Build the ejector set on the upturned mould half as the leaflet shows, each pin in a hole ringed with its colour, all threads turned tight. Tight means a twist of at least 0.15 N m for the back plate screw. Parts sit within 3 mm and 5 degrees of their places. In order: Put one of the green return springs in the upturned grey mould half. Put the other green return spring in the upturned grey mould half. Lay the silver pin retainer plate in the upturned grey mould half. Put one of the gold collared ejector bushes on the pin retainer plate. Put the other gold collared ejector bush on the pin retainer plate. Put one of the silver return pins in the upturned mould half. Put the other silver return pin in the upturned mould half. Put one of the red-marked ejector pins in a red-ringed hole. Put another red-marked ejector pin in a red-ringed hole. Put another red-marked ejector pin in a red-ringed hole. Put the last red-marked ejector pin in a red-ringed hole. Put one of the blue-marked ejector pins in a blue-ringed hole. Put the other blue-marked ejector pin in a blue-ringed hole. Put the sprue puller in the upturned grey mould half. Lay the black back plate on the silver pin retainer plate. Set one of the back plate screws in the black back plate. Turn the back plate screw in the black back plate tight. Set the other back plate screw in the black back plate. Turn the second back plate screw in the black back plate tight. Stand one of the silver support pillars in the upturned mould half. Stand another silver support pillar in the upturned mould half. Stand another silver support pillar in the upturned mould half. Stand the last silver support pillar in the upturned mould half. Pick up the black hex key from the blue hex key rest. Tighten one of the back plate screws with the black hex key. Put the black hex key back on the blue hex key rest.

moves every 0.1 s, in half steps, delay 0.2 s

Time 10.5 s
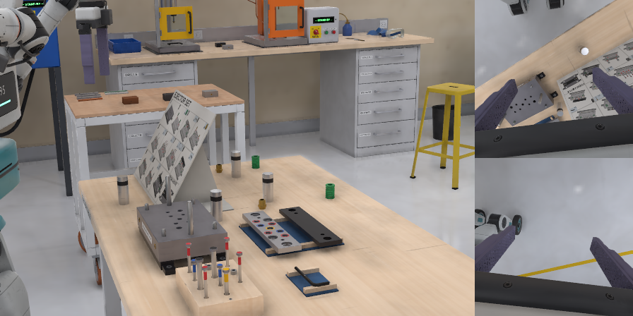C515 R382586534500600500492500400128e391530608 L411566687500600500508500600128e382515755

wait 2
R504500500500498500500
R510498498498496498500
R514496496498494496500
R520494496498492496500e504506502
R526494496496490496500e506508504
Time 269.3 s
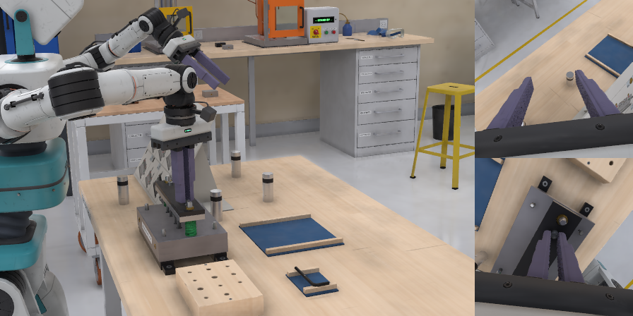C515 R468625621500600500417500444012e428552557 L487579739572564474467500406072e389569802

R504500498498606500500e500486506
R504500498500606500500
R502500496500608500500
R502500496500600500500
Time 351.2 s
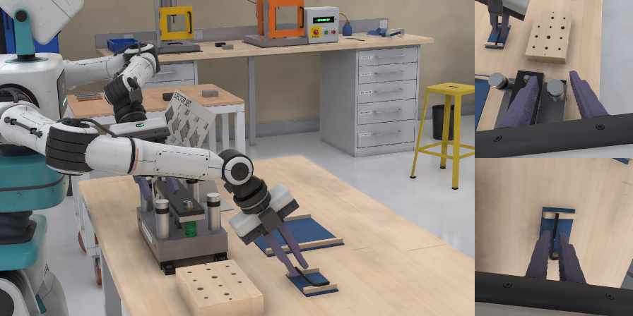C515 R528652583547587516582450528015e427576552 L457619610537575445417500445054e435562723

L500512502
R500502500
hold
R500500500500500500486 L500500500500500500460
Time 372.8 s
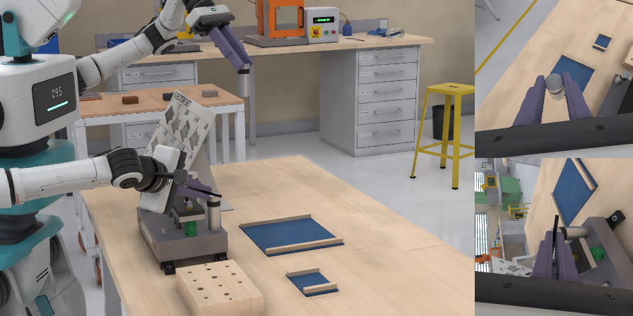C515 R480617613551544574472590467006e375589535 L503560684555574463444500417029e442549768

R500500500494500500500
R500498502486498500500
R500498504484498500500e514474500
R500498504484500500500
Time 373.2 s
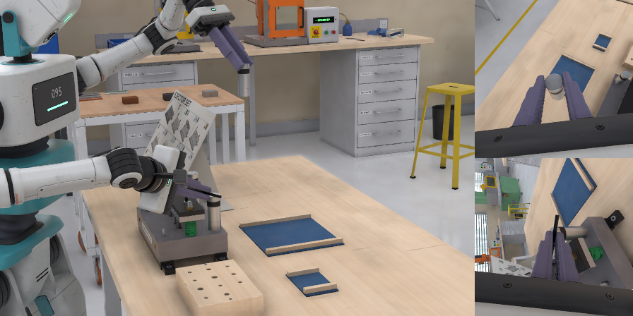C515 R480618612551545573471589465006e375588535 L503560684555574463444500417029e442549768

R500496504488502500500
R500498502494500500500
R500500502
R500502500504500500500
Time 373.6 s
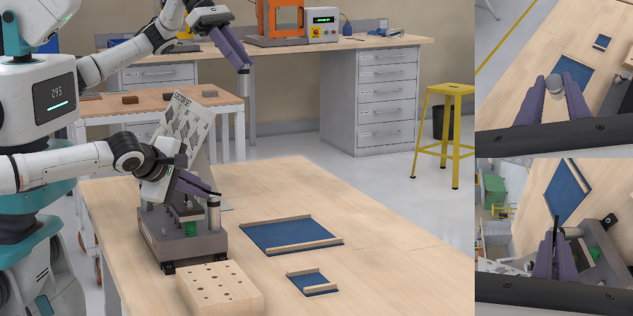C515 R480617613551554568471584455006e378584535 L503560684555574463444500417029e442549768

hold
hold
hold
hold
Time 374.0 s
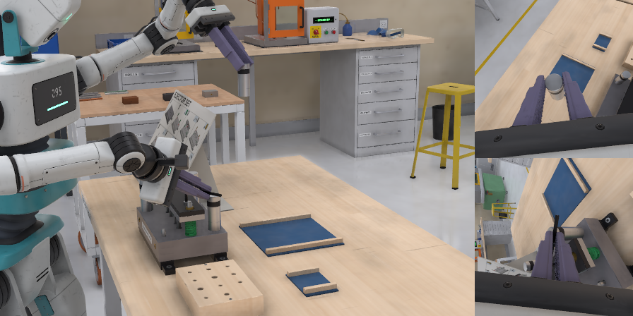C515 R480618613550553568471585455006e378584535 L503560684555574463444500417029e442549768

R500502500502502500500
R498502496502510500500
R494502492500520500500
R494500492500524500500
R494500492500522500500
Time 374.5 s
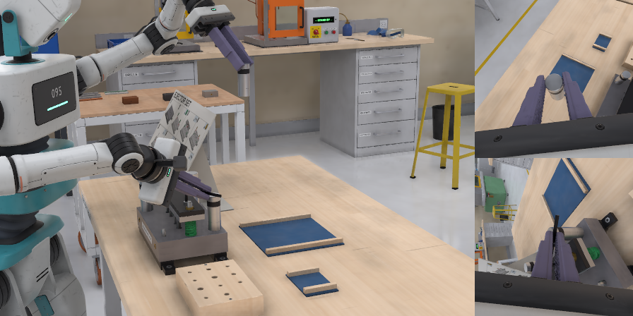C515 R480618612554553566469585458006e375583534 L503560684555574463444500417029e442549768

R492500492500522502500
R492500490500524502500
R490502490502524502500
R490502492502524504500
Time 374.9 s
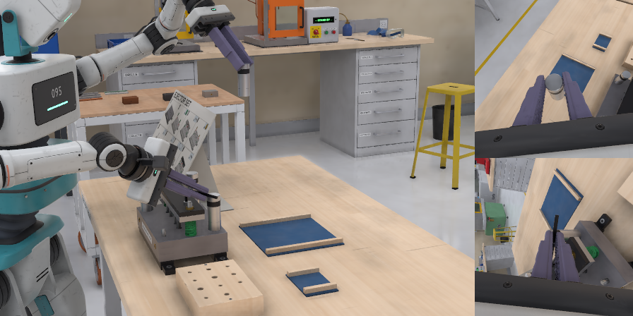C515 R478618611564552556463585462006e372581533 L503560684555574463444500417029e442549768

R490502492502524504500
R490500492502522502500
R492500494504514502500
hold
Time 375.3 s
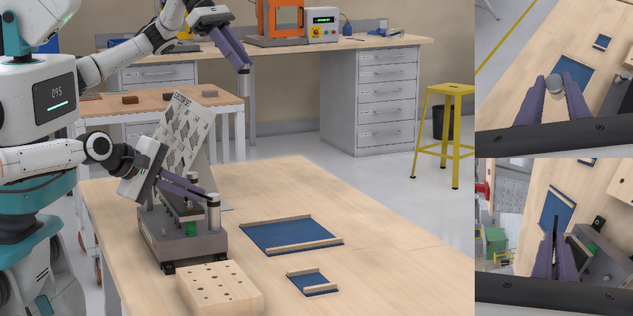C515 R477618609573552544458585469006e369581532 L503560684555574463444500417029e442549768

hold
R498500498502498504500
R500500500502494504500
R500500502502490502500
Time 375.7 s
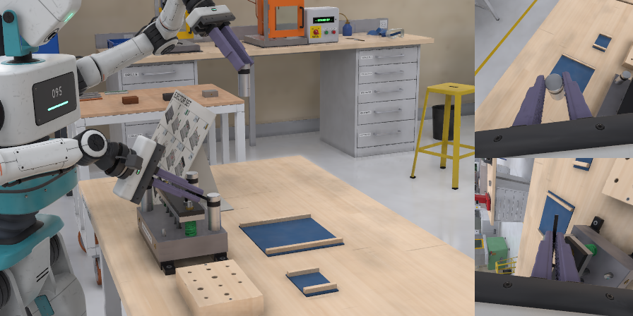C515 R476618609576552540456585472006e369581532 L503560684555574463444500417029e442549768

R500498502502488502500
R500498502502488502500
R502496502500492500500
R500490502500496500500
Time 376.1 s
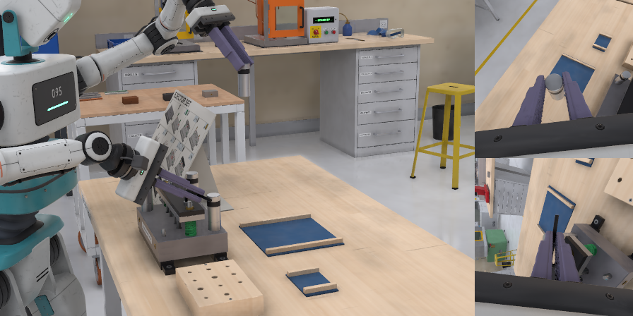C515 R477618609572553545457585469006e369580532 L503560684555574463444500417029e442549768

R500480502
R500464500
R504454498502502502500
R516464492508510508500
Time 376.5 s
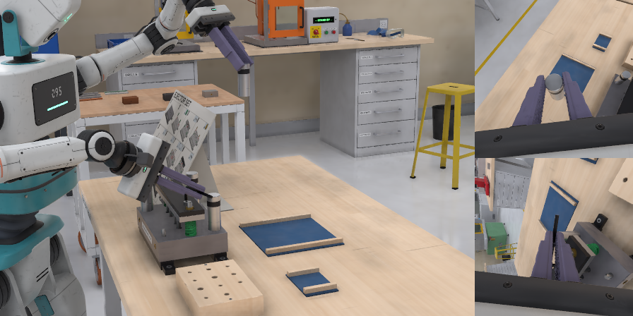C515 R477616610570553549458585468006e369579532 L503560684555574463444500417029e442549768

R528484485516518514500
R534500479520522518500
R534508479520524518500e520496504
R532512479520524518500
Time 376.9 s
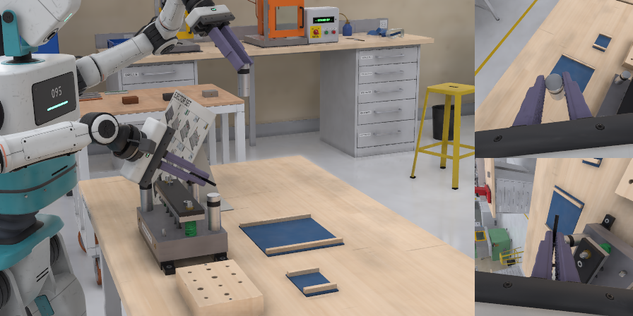C515 R480609608570554547451584477006e372578533 L503560684555574463444500417029e442549768

R532514479520524518500
R532514481522524518500
R532514481522524518500
R532514481520522518500
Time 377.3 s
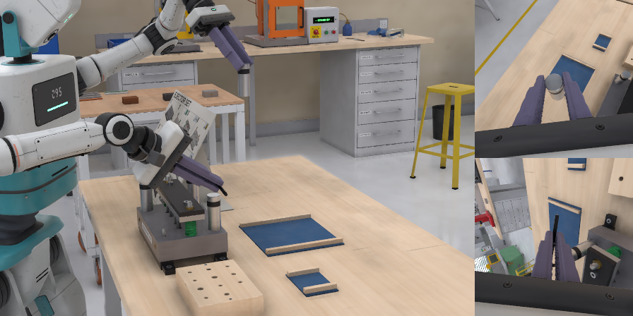C515 R488611604570557543437578500006e377578534 L503560684555574463444500417029e442549768

R530514481520524518500
R530512483520524518500
R530514483520524516500
R528514483520524516500
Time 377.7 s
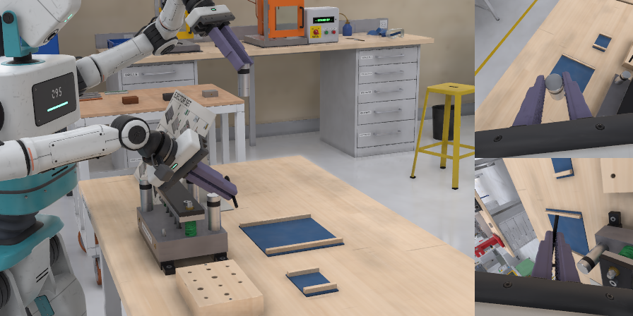C515 R496615599569560540428564528006e384579537 L503560684555574463444500417029e442549768

R526514486520524516500
R526514486520526516500
R526516486520526518500
R524516486520524518500
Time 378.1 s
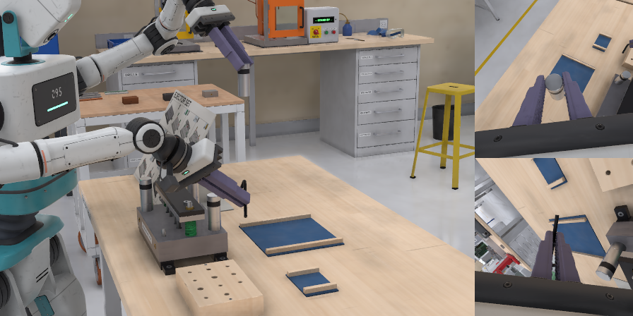C515 R502618596568563537428548550006e389580539 L503560684555574463444500417029e442549768

R524514488520524516500
R522514488518526516500
R522514488520526516500
R522514488520526514500
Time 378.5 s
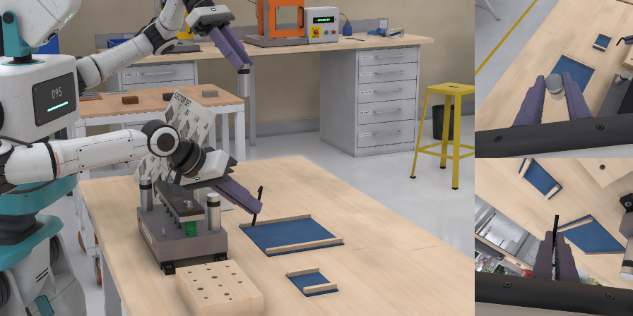C515 R507621593566566535433532567006e393581542 L503560684555574463444500417029e442549768

R522516488518526514500
R520516490518526516500
R520514490520526516500e518496514
R520514490520526514500
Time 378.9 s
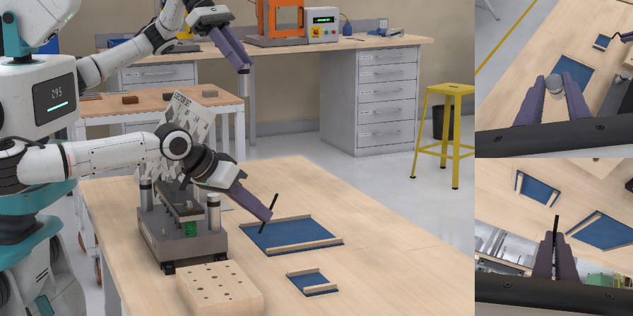C515 R512625590565569532446513583006e398581545 L503560684555574463444500417029e442549768

R518514490518526514500
R516514492518528514500
R516514492518528514500
R516514492518528514500
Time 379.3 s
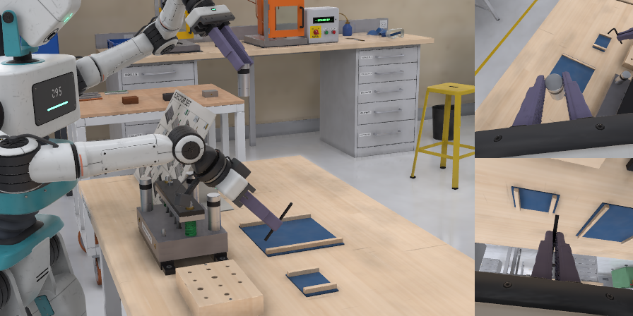C515 R517628588563572529464494593006e402581548 L503560684555574463444500417029e442549768

R516514494520528514500
R516514494520528514500
R514514494518528514500 L498494498
R514514494516528512500 L492482490
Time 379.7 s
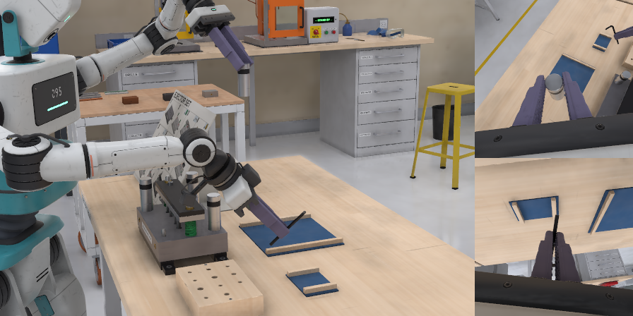C515 R521632587560575527486476596006e406582552 L503560684555574463444500417029e442549768

R512514494518528512500 L482472476
R510514494518528514500 L467478451500502500500
R510514494518528514500 L455492429500504500500
R512512496518528512500 L447498419
